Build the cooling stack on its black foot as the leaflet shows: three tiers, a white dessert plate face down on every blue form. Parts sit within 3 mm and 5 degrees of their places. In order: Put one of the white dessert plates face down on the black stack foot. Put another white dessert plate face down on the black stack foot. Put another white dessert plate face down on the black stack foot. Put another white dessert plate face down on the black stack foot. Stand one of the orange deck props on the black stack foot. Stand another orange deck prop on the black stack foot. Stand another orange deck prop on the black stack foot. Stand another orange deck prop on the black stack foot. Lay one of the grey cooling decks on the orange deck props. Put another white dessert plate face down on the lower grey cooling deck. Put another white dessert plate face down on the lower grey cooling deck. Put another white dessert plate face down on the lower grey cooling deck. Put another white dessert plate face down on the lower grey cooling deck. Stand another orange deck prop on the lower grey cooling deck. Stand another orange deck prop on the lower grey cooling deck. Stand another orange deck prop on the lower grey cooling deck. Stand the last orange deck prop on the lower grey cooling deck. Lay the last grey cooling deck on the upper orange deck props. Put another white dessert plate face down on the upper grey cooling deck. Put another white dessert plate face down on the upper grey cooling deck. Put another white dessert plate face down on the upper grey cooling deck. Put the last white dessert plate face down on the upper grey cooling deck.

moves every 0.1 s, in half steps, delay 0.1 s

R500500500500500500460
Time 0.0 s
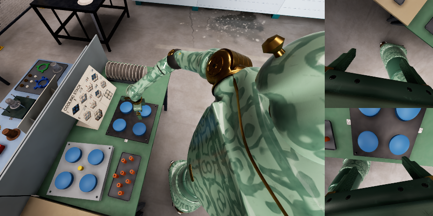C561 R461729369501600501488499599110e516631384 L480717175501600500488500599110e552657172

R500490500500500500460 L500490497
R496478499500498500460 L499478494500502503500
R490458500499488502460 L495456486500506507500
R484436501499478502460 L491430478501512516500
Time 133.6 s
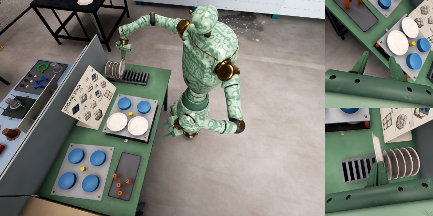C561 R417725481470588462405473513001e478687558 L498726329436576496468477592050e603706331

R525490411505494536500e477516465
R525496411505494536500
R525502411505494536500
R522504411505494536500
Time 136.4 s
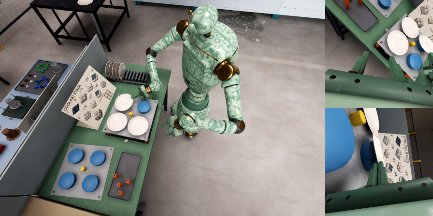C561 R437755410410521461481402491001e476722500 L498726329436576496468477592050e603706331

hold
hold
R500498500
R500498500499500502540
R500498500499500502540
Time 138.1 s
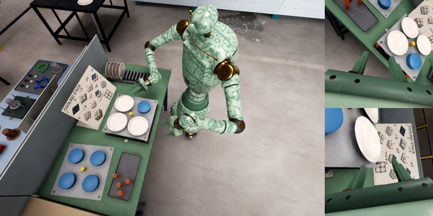C561 R435751428416538463461408495063e471716519 L498726329436576496468477592050e603706331

R467486580495506464500e488444582
R468486581493504462500
R470486580493506462500
R470488580493506462500
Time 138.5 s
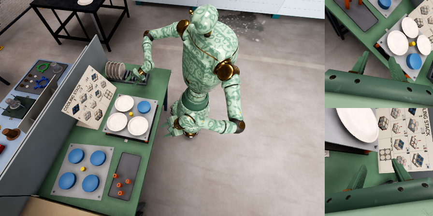C561 R428748446428559464437423501063e470704537 L498726329435576496468477592050e603706331

R470488580495504461500
R471488581496504462500
R471488581495506464500
R472488579495506464500
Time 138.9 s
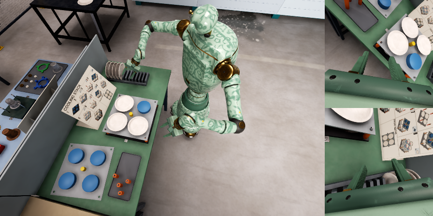C561 R421746464446576464417444507063e474693551 L498726329435576496468477592050e603706331

R472488579495506464500
R472490579493506462500
R472490579493504462500
R472490579495504464500
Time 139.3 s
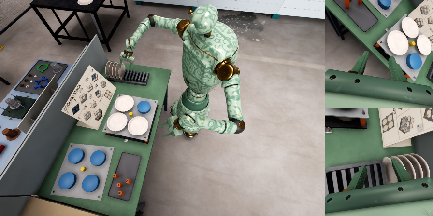C561 R416744479464585462407466513063e477688557 L498726329436576496468477592050e603706331

R474488578495506464500
R475490576495506464500
R476492572494504468500
R480498555496502479500
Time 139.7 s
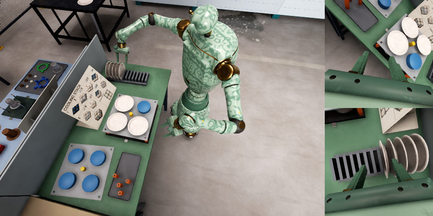C561 R409741499489590459402496518063e477686557 L498726329436576496468477592050e603706331

R486504535
R492504517501500498500
hold
hold
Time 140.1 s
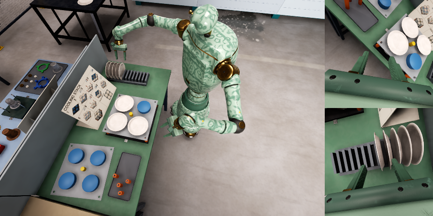C561 R407742504493591458402500518063e477686556 L498726329436576496468477592050e603706331

R500508497500502500461
R499516494
R499524492501500498500
R498528489
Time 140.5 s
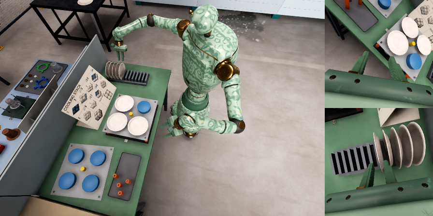C561 R406746502493591459402501518024e476687555 L498726329436576496468477592050e603706331

R498526489e493504490
R498522489
R499516492
R499512494
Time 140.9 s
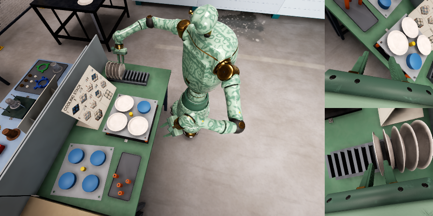C561 R406750500493591459402501518024e475688553 L498726329436576496468477592050e603706331

R500506497
R501502498
hold
hold
R502498501500500500476
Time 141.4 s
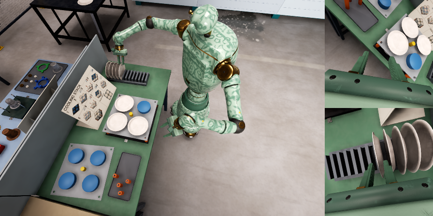C561 R406752500493591459402501518024e474689552 L498726329436576496468477592050e603706331

hold
hold
R500500500
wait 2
R500496500
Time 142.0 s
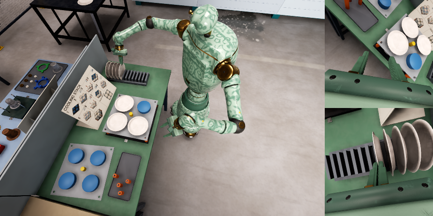C561 R406752500493591459402501518001e474689552 L498726329436576496468477592050e603706331

R500482500
R502464501
R502438501
R504412498499498504500
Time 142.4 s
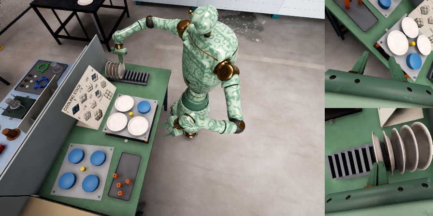C561 R406746500493591459402501518001e475687554 L498726329436576496468477592050e603706331

R512402484499494512500
R523404470499490522500
R537420448497488528500
R548438433496486532500
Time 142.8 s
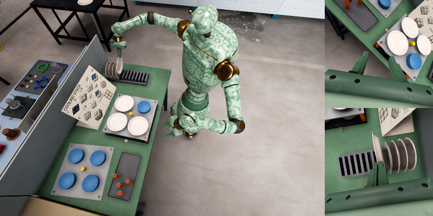C561 R409726495484589457402489513001e478681559 L498726329436576496468477592050e603706331

R555456424497486533500
R560470418497486533500
R563482414497484533500e504496505
R563490414497484533500
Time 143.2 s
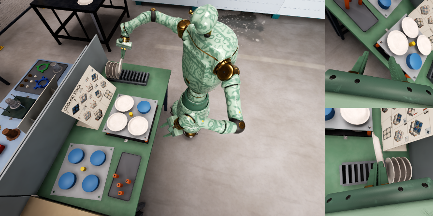C561 R421717477467582453407464503001e480680562 L498726329436576496468477592050e603706331

R563498414495484534500
R563506414495484534500
R563510414497486533500
R563512414497486533500
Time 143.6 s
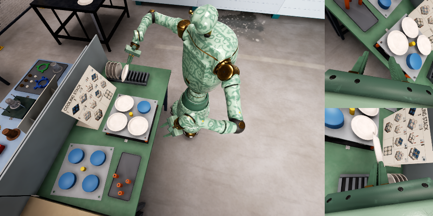C561 R435717458453570447420441494001e476684556 L498726329436576496468477592050e603706331

R560516415496484535500
R560522415496484535500
R558526416496486535500e472552424
R558528416496486535500e479558419
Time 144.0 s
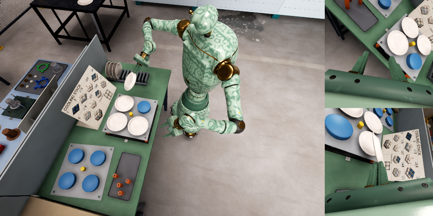C561 R449722439443555439438422487001e469694541 L498726329436576496468478592050e603706331

R560534420496486535500e490568417
R561542426496486535500e500574420
R559548429495486536500e511572426
R554554433496486535500e516566432
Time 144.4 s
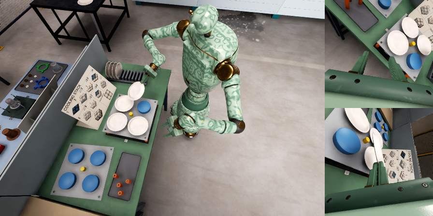C561 R460729423438540433459410484001e468705527 L498726329436576496468477592050e603706331

R545564444499486532500e521556443
R537570455499488527500e523548457
R521558473499494517500e518532473
R507542490500498507500
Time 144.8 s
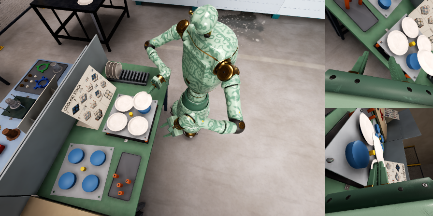C561 R471744409438523425485403483001e473720513 L498726329436576496468477592050e603706331

R500524500
hold
hold
hold
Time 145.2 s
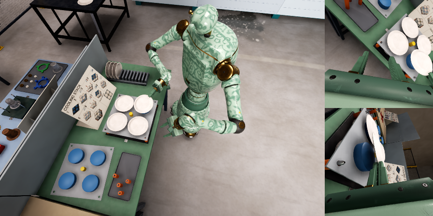C561 R472748408438521425487402483001e474721513 L498726329436576496468477592050e603706331

R500510500
R500520500
R501524498
R501526498
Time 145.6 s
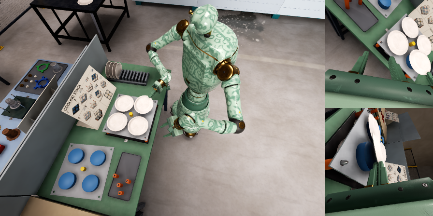C561 R472751408438522425487402483001e475722513 L498726329436576496468477592050e603706331

R500522500
R499518502
hold
hold
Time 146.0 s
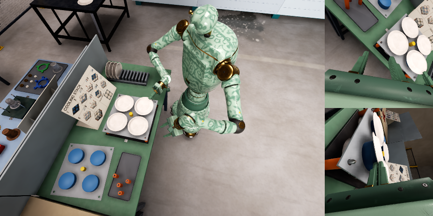C561 R471756408438522425487402483001e476724512 L498726329436576496468477592050e603706331

hold
R500500500500500500540 L500498500500500500492
R500500500500500500540
R502498501500500500540 L502500501
R502498501500500500522
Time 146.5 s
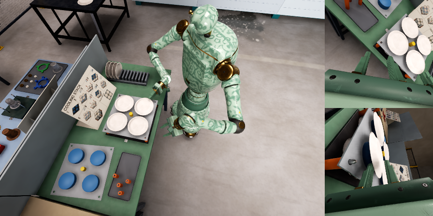C561 R471756408438522425487402483041e476724512 L498726329436576496468477592042e603706331

hold
R500500500
R505498506 L504498495
R514494518 L511498486500498500500
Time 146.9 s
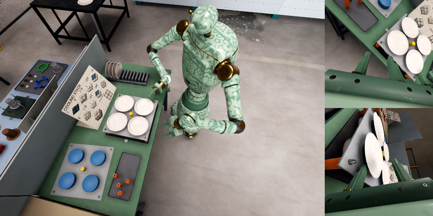C561 R472756408438522425487402483063e476724512 L498726329436576496468477592042e603706331

R503484535500502497500e494488528 L524504468500492497500
R474466553500508490500e484470548 L538516446496482495500
R450458565502514484500e482458564 L548526431496472492500
R437458573504518478500e484450568 L552532424497468490500
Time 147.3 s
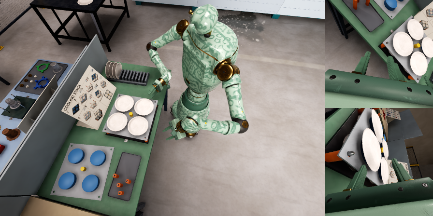C561 R469751417436525428481403483063e474719523 L505728320438578489459479589042e610702331

R432460576505520476500e487444570 L555536421497468490500
R429462577505520476500e491440568 L555538421496466492500
R429464577505520474500e494436568 L555538421496466492500
R431464578505520474500e500436566 L555540424496466489500
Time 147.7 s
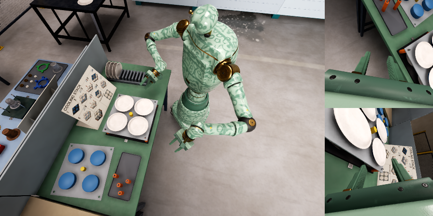C561 R456743432432538437464408484063e472709534 L515735305447581475439484578042e615699331

R431466578505520476500e506436562 L555540424496466489500
R431466578505520476500 L557540425497466490500
R434466578507520475500 L556540427497468490500
R434468578505520474500 L556542427496468489500
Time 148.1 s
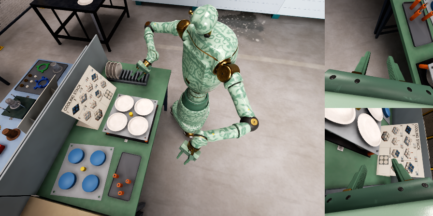C561 R439735451433555451442419488063e474692551 L529745285463584460418491557042e617699331

R432470579504520475500 L553542427496468489500
R432470579507520475500 L549540432496470492500
R434472578507520475500 L540534447498476493500
R438476576504518478500 L525526467498488496500
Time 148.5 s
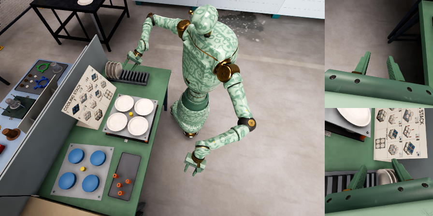C561 R424728469438570463427432495063e478684559 L541754270479585452407498537042e615703332

R449484564502514484500 L512514481498496499500
R465494543502508491500 L504506495
R480498523 L500500500
hold
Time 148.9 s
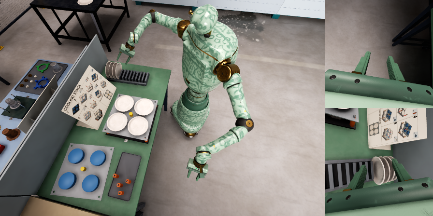C561 R414726481443576469420440501063e480682561 L543757266482585450406500534042e614704332

hold
R502500501
hold
B501502497
B503507488
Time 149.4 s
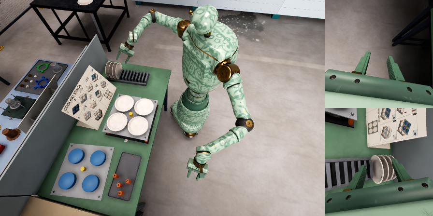C561 R413726481443576469420440501063e480682561 L543757266482585450406500534042e614704332

B506514476
B509522464
R500498497501500498500 B512528453
B515534443
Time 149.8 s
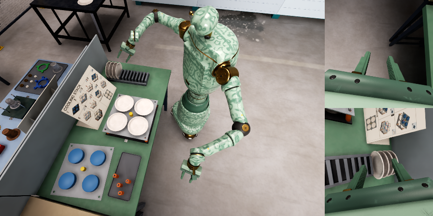C561 R416726487441576473420440506063e488682562 L530757263478585452409500540042e605704324

B518538436
B520542430
B520544426
B521544424
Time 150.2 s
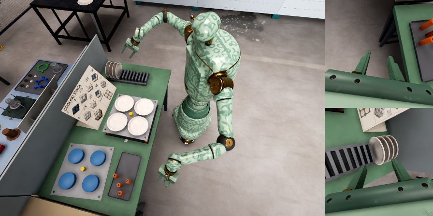C561 R425726502437577487423441523063e514682558 L487757259468585458420500560042e569704299

B521543426
B519541431
B517539436
B515534443
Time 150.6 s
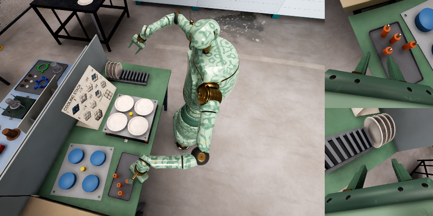C561 R437726515436577501430441540063e536682550 L444758264460585466435500576042e534704285

B513528453
B510522464
B506514477
B503506489
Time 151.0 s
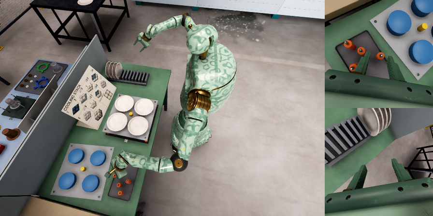C561 R445726521437577510436441549063e547682544 L419758271456585471445500584042e514704281

hold
hold
hold
hold
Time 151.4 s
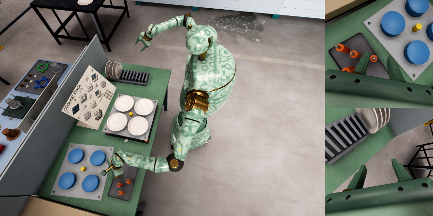C561 R446726522437577511437441550063e548682544 L417757273455585472446500584042e514704281

L502512497
L504528495
L504546491
L504558488500498500500
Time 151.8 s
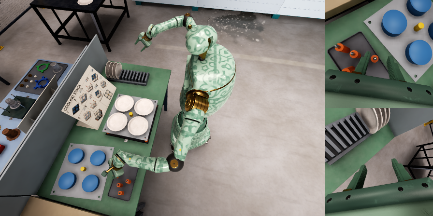C561 R446726522437577511436441549063e547682544 L418760272455585472446500584042e514705281

L503556492
L501546498
L502536501
L501528498
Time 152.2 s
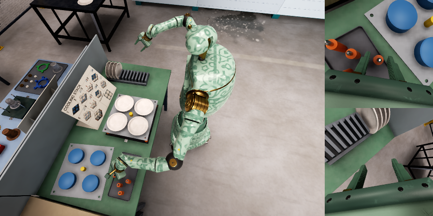C561 R446726522437577511436441549063e547682544 L418773270456585471445500584042e513711285

L501516498
hold
hold
hold
hold
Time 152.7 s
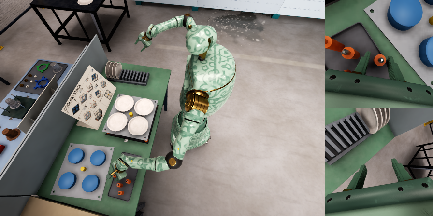C561 R446726522437577511436441549063e547682544 L418776270456585471445500584042e513712285

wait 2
L500498500
hold
L500500500
hold
L500500500500500500460
L500498500500500500460
L500498500500500500470
hold
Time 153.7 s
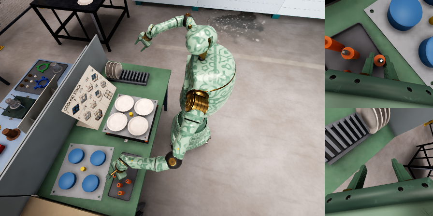C561 R446726522437577511436441549063e547682544 L418776270456585471445500584023e513713286

L500492500
L502478501
L500456510
L498436529
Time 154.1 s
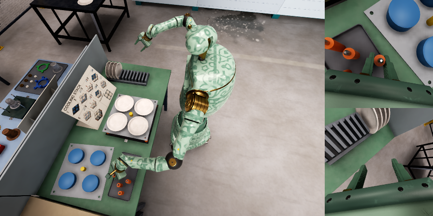C561 R446726522437577511436441549063e547682544 L418771271455585471446500584023e513710284

L497430553
L494436574
L492446590500502500500
L490454596500504500500
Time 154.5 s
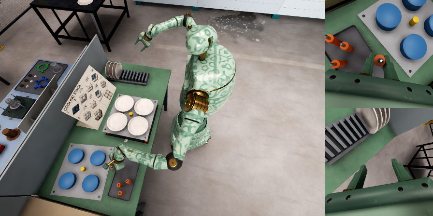C561 R446726522437577511436441549063e547682544 L417758286455585471446500584023e511708284

L491462601500508500500
L490466603500514500500
L490470603500518500500
L491474604501518498500
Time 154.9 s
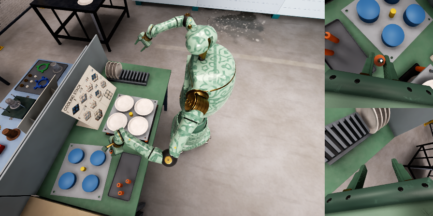C561 R446726522437577511436441549063e547682544 L414750308453585476454500589023e505712290

L490476606500518500500
L490478606500518500500
L491478604500518500500
L490480606500520500500
